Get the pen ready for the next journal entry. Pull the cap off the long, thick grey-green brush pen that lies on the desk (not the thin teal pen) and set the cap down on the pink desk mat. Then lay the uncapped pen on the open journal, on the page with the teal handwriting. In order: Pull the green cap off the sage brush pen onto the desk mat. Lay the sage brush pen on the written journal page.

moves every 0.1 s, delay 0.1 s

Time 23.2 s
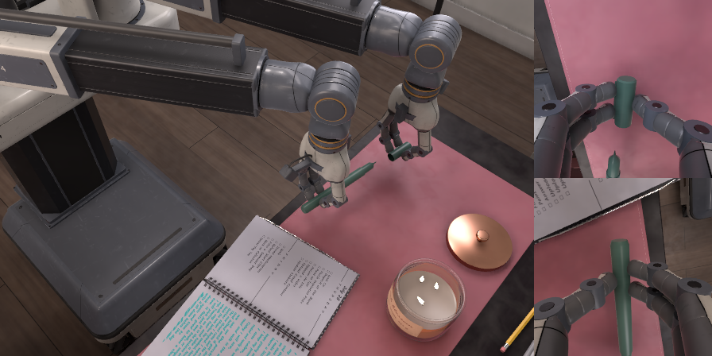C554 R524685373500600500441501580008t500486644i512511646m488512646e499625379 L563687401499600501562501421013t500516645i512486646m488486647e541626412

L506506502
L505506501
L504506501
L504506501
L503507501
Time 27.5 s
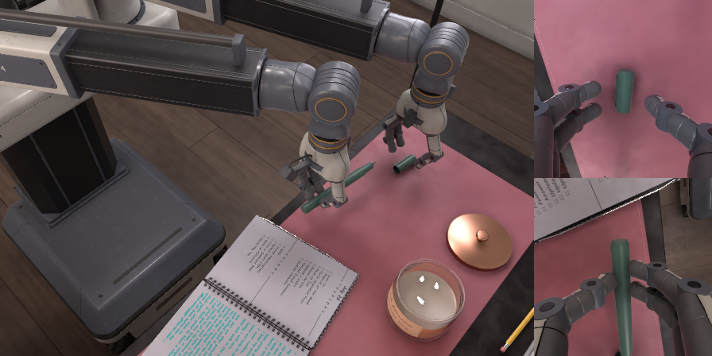C554 R524685373500600500441501580008t500486644i512511646m488511646e499625379 L568690401500600501562500421041t500530645i512471647m488471647e545629412

L497474506t500503500i500497500
L495474507t500504500i500497500m500496500
Rm500480490 L493475510t500504500i500497500
L492476513t500504500i500496500m500496500
L491479516t500503500i500496500
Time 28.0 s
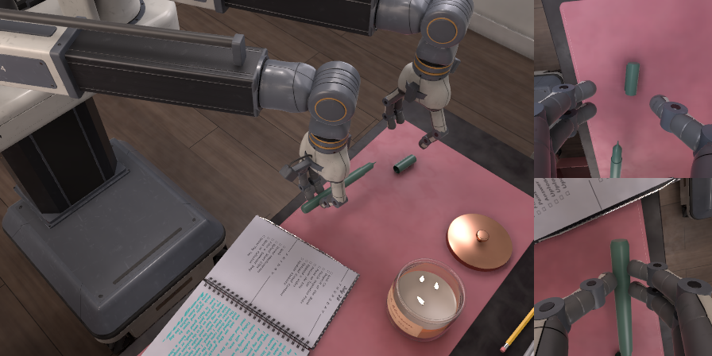C554 R524685373500600500441501580008t500486644i512511646m488511646e499625379 L566677405500600500562500421051t500535645i512467647m488466647e543618415

L489482518t500503500i500496500m500496500
L488485520t500503500i500496500m500496500
L488487521t500504500i500496500m500496500
L489490520t500504500m500497500
L490493518t500504500i500496500m500496500
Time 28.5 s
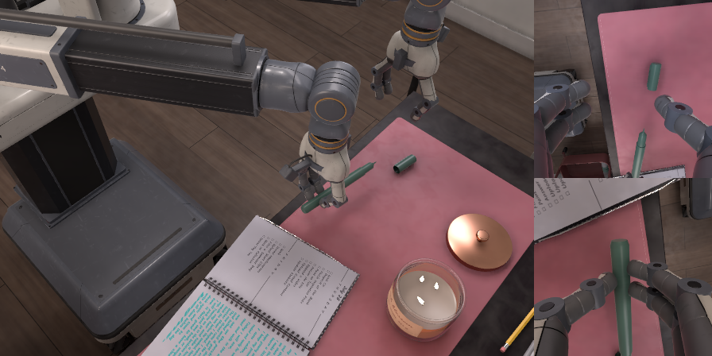C554 R524685373500600500441501580008t500486644i512511646m488511646e499625379 L560668416500600500562500421062t500540645i512461647m488461647e536610426

L492496514t500503500
L494497509
L497497505
hold
hold
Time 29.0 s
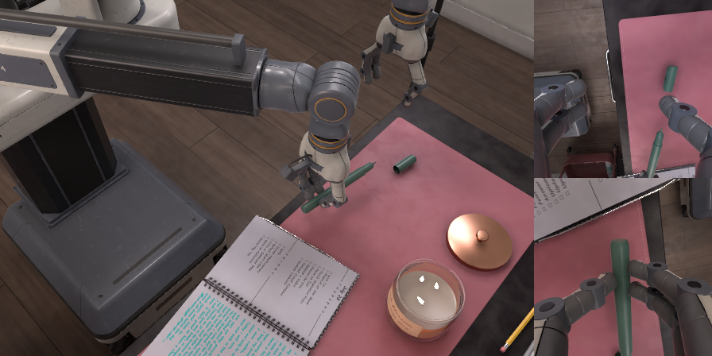C554 R524685373500600500441501580008t500486644i512511646m488511646e499625379 L557667421500600500562500421069t500543645i512458647m488458647e534609430

L499499500
hold
R498498499
R496498497500501500500
R494497495500503500500
R491497493500505500500
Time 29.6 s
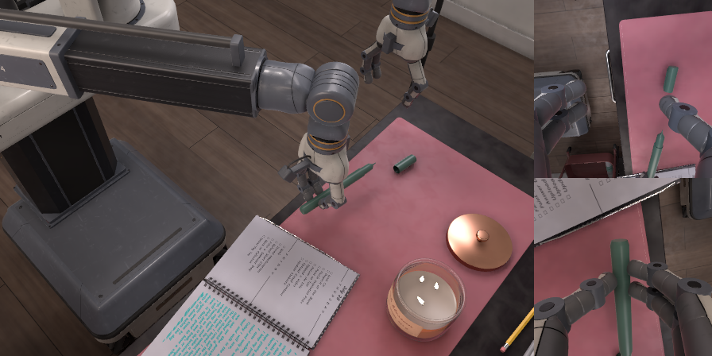C554 R523685372500600500441500581008t500486644i512511646m488511646e498625378 L557667421500600501562500421069t500543645i512458647m488458647e534610430

R488497489500506500500
R486496486500506500500
R484496485500507500500
R482496483500509500500
R479496479500510500500
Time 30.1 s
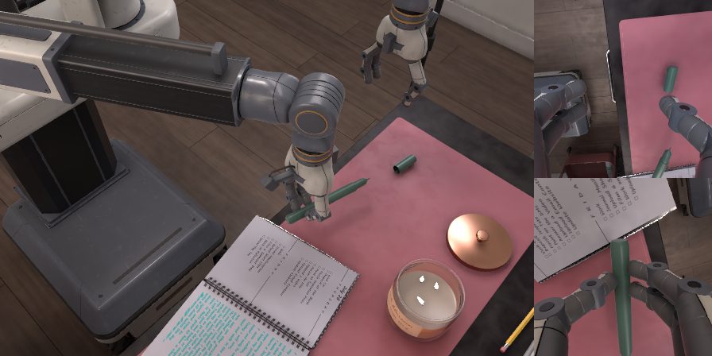C554 R517684365500600500452500588008t500486644i512511646m488511646e493624373 L557667421500600501562500421069t500543645i512458647m488458647e534610430

R478495477500510500500
R476496475500511500500
R475497473500512500500
R473497472500512500500
R472497471499512500500
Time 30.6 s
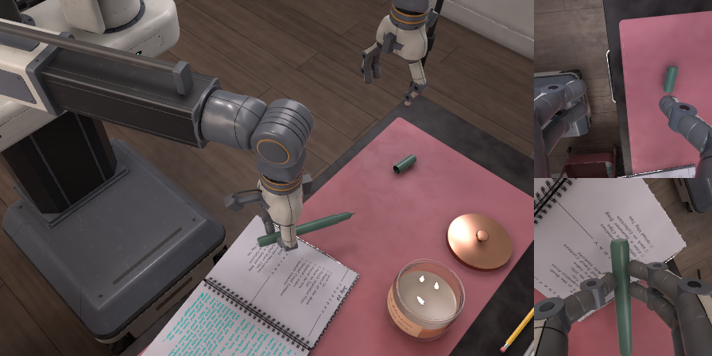C554 R505682351500600500471500596008t500486644i512511646m488511646e482623362 L557667421500600501562500421069t500543645i512458647m488458647e534610430

R472498470499513500500
R473499470500513500500
R474499471500513500500
R475500473500513500500
R477501475500513501500
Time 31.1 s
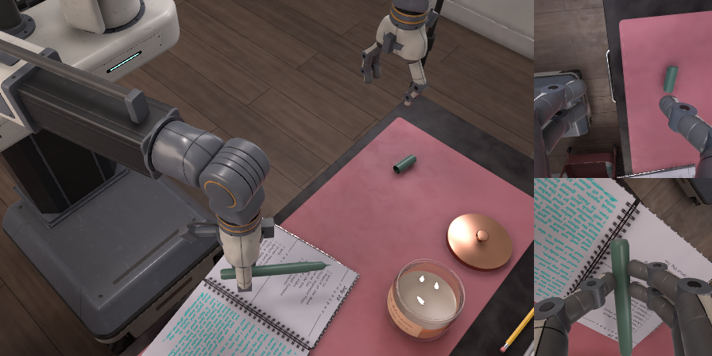C554 R491682334501600500495500600008t500486644i512511646m488511646e469623349 L557667421500600501562500421069t500543645i512458647m488458647e534610430

R478502476500512501500
R480502477499512500500
R481502479499512500500
R483503483500511500500
R485505485500511500500
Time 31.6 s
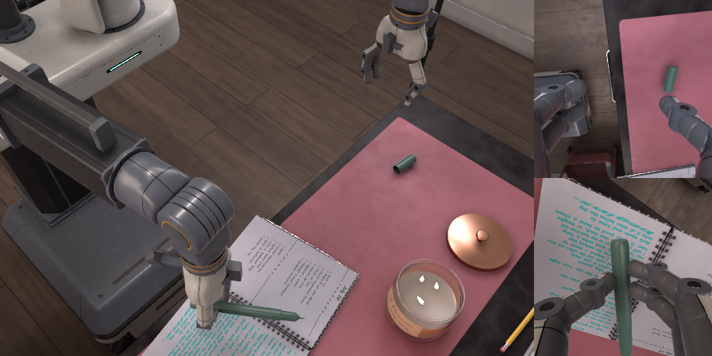C554 R480684321500600500519500598008t500486644i512511646m488511646e459624336 L557667421500600501562500421069t500543645i512458647m488458647e534610430

R488505487499510500500
R490505489499509500500
R492505491500508500500
R493505493500507500500
R495506495500506500500
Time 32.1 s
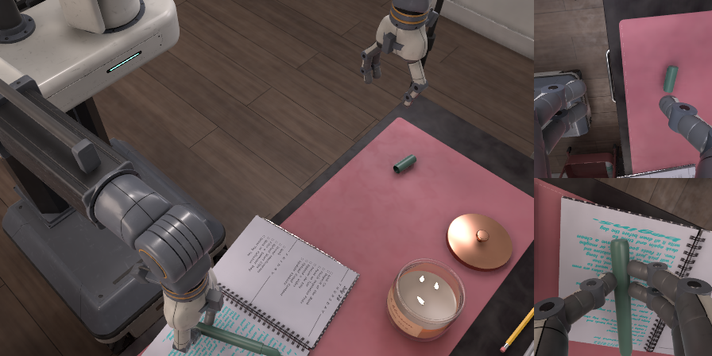C554 R475688315500600499534501594008t500486644i512511646m488511646e456627332 L557667421500600501562500421069t500543645i512458647m488458647e534610430

R496506497500505500500
R497505498500503500500
R497505498
R498505499500501499500
R498504499
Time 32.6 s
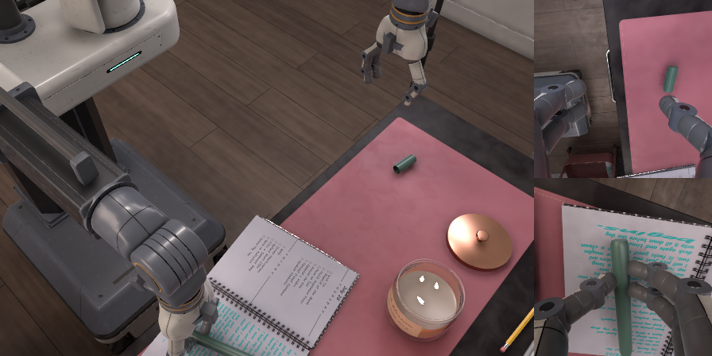C554 R474692313500600500540500592008t500486644i512511646m488511646e454631330 L557667421500600501562500421069t500543645i512458647m488458647e534610430

R499503500
R499502500
R499502501
hold
R499500501
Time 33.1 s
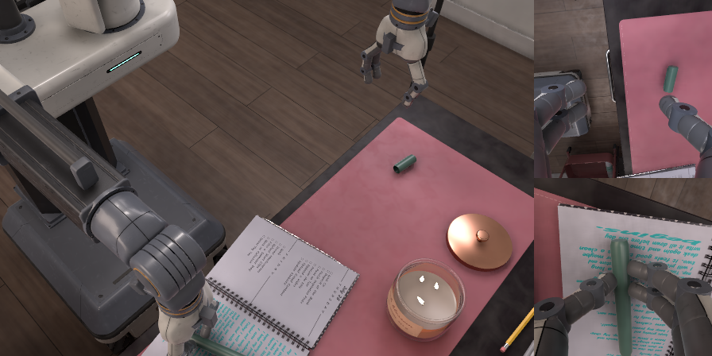C554 R473694313500600500541500591008t500486644i512511646m488511646e454632330 L557667421500600501562500421069t500543645i512458647m488458647e534610430

hold
R499499500
R499499500
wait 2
R500500501
R500501501
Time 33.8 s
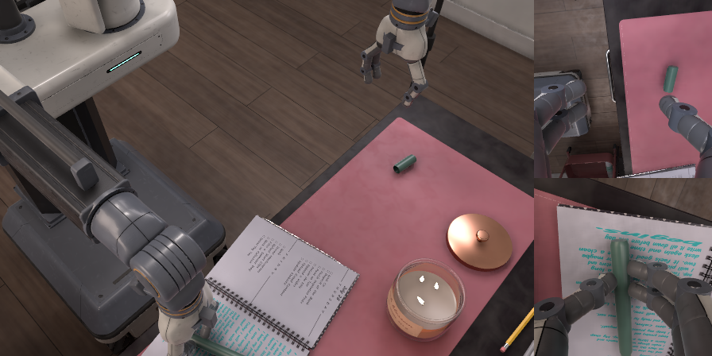C554 R473694313500600500541500591008t500486644i512511646m488511646e453632330 L557667421500600501562500421069t500543645i512458647m488458647e534610430

R499502500
R499502500
hold
R499502500
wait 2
Rt500511496i500490496m500490496
Rt500500501i500499500m500499500
Rt500499500i500501500m500501500
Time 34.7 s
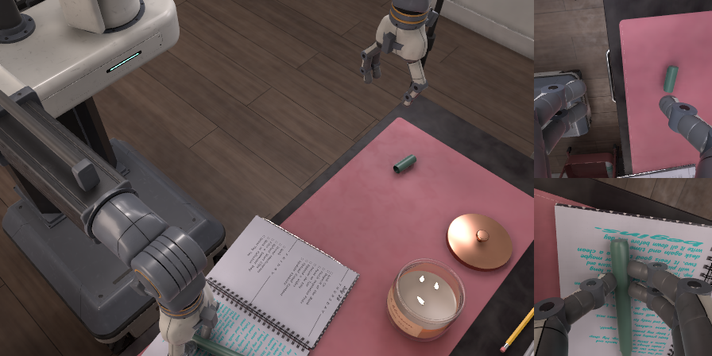C554 R474695313500600500541500591008t500486645i512511646m488512646e454633330 L557667421500600501562500421069t500543645i512458647m488458647e534610430

Rt500498500i500502500m500502500
Rt500499499
hold
Rt500498500i500503500m500503500
Rt500498500
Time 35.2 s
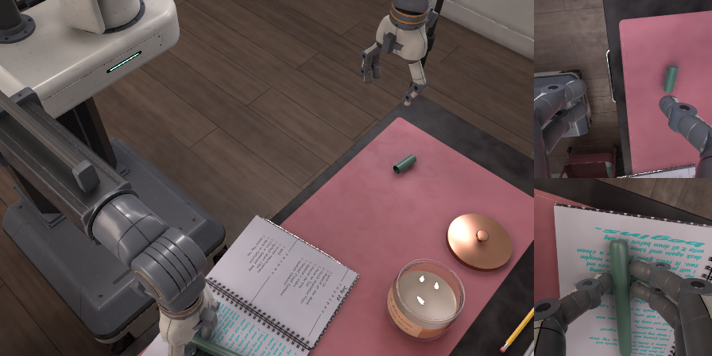C554 R474695313500600500541500591014t500482645i512514646m488514647e454633330 L557667421500600501562500421069t500543645i512458647m488458647e534610430

Rt500498500i500503500m500504500
Ri500503500
Rt500494500i500508500m500509500
Rt500493500i500509500m500509500
Rt500493500i500508500m500508500
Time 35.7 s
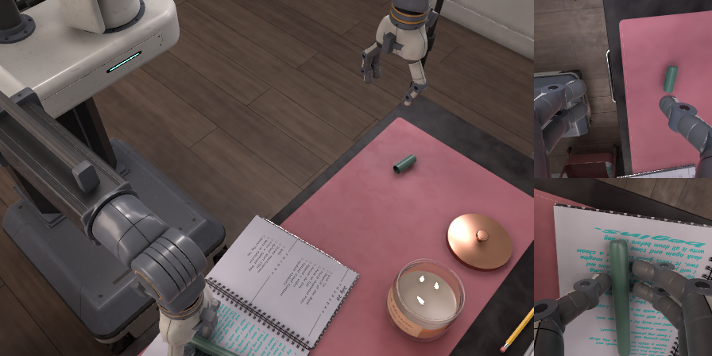C554 R473695313500600500541500591021t500480645i512518646m488518646e454634330 L557667421500600501562500421069t500543645i512458647m488458647e534610430

Rt500495501i500506501m500505501
Rt500501500i500500501m500500501
Rt500512497i500491498m500491498
Rt500521493i500484495m500484495
Rt500523491i500481494m500481494
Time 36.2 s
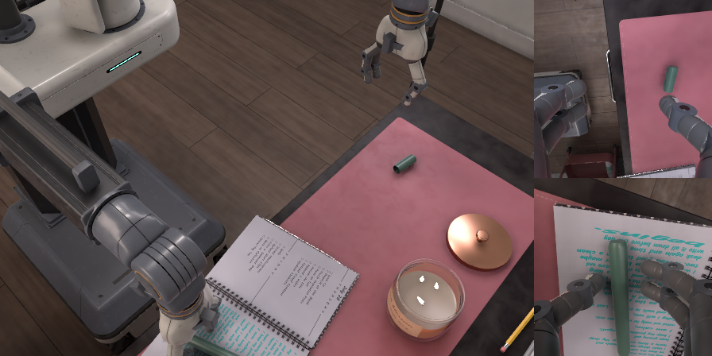C554 R474695313500600500541500591029t500477644i512523646m488523646e454634330 L557667421500600501562500421069t500543645i512458647m488458647e534610430

Rt500493503i500505502m500505502
Rt500488504i500508503m500509503
Rt500487505i500509503m500509503
R499498501t500494502i500505502m500505502
R499498501i500503501
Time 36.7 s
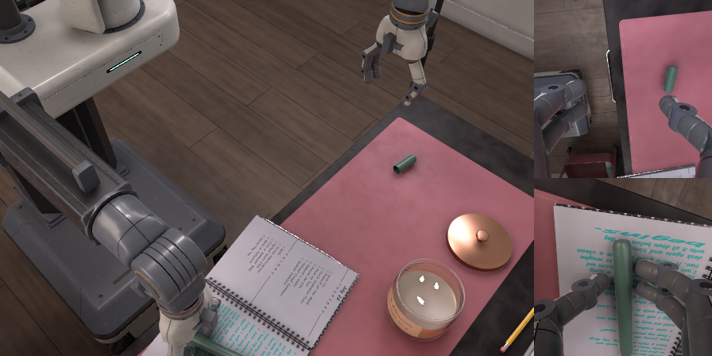C554 R474695313500600500541500591026t500477645i512521646m488521646e454634330 L557667421500600501562500421069t500543645i512458647m488458647e534610430

R499498500
R499497500t500501500m500501500
R500496501i500499500m500500499
Rm500499499
hold
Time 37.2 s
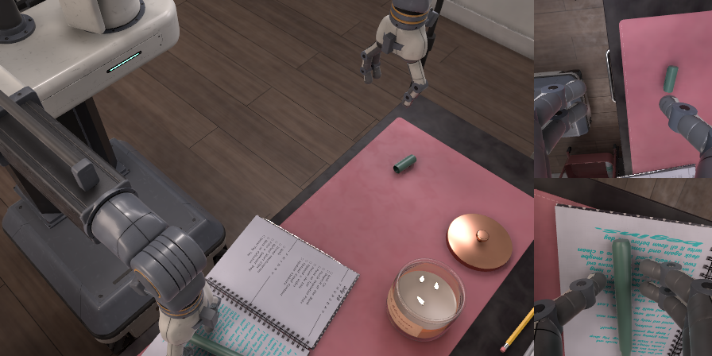C554 R474694313500600500541500591029t500476646i512522647m488523646e454633330 L557667421500600501562500421069t500543645i512458647m488458647e534610430

R499498500m500499500
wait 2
R499497500
R499494500t500498499i500502499m500502500
R499490501
R499487501t500497500i500503500m500504500
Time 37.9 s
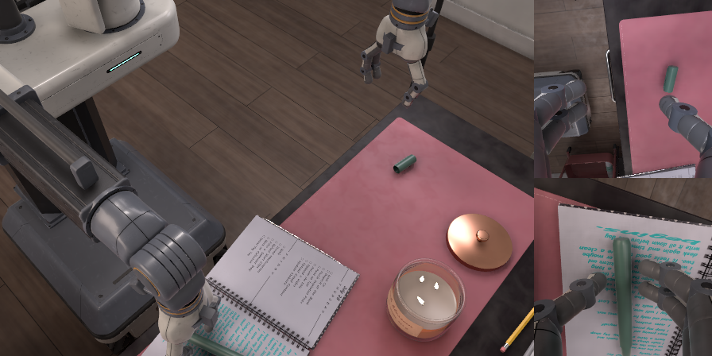C554 R474692313500600500541500591031t500475645i512523646m488523647e453631330 L557667421500600501562500421069t500543645i512458647m488458647e534610430

R499483501t500497500i500503500
R498480500t500496500i500505500m500505500
R498476500i500504500
R497474501t500496500i500504500m500504500
R495473502t500497500i500503500m500503500
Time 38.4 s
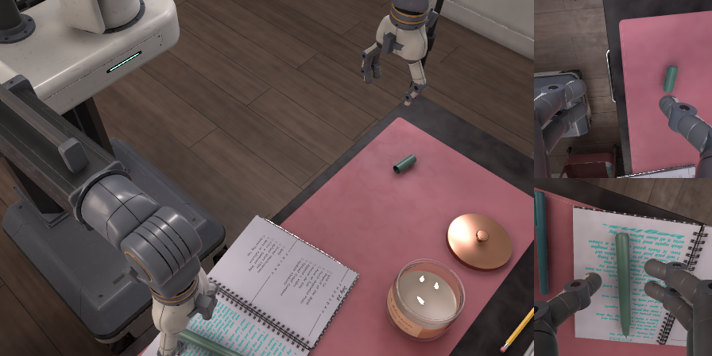C554 R473683313500600499541500591040t500471645i512528646m488528647e453624330 L557667421500600501562500421069t500543645i512458647m488458647e534610430

R493473502t500496500i500504500m500504500
R491472502t500496500i500504500m500504500
R489473503t500496500i500504500m500504500
R486475505t500496500i500504500m500504500
R484476505t500496500i500504500m500504500
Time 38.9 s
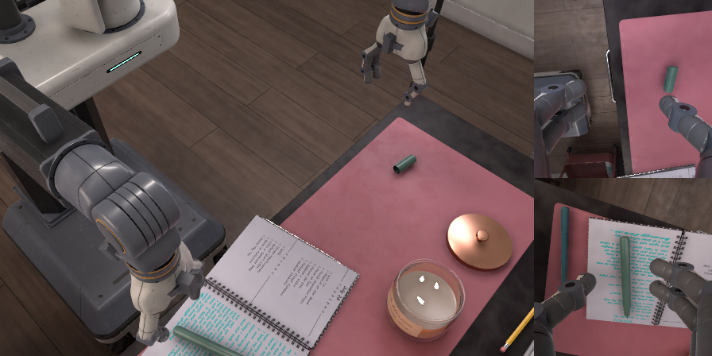C554 R469669314501600499541500591051t500465645i512533646m488534647e450613331 L557667421500600501562500421069t500543645i512458647m488458647e534610430

R481479506t500496500i500505500m500504500
R478481506t500496500m500504500
R477484506t500496500i500504500m500504500
R477487506t500496500i500504500m500504500
R478490506t500496500i500505500m500505500
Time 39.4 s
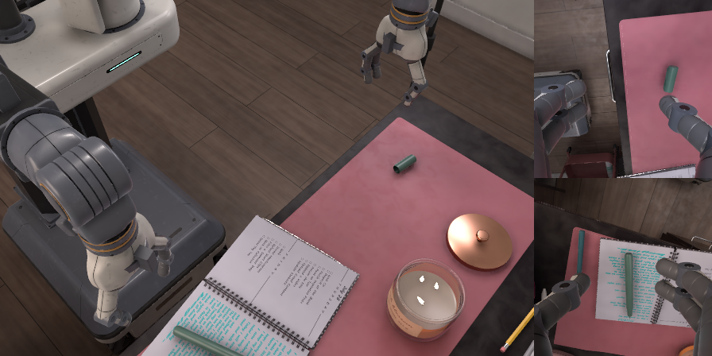C554 R458659317501600499541500591062t500460645i512539646m488539647e440604334 L557667421500600501562500421069t500543645i512458647m488458647e534610430

R480492505t500496500
R485495504t500496500i500504500m500504500
R491497503i500503500m500503500
R496498501
R498498500
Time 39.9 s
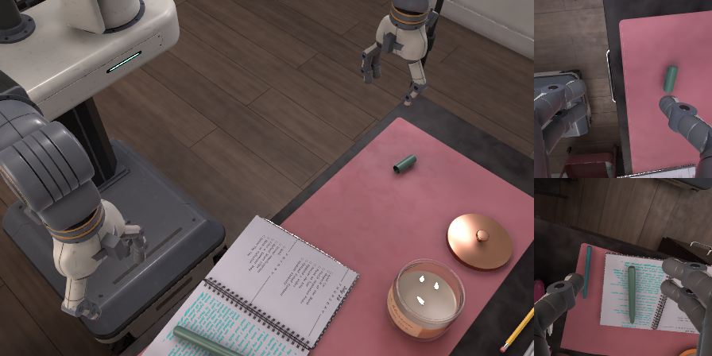C554 R450656319500600500541500591073t500454645i512544646m488545647e432602337 L557667421500600501562500421069t500543645i512458647m488458647e534610430

hold
hold
hold
hold
hold
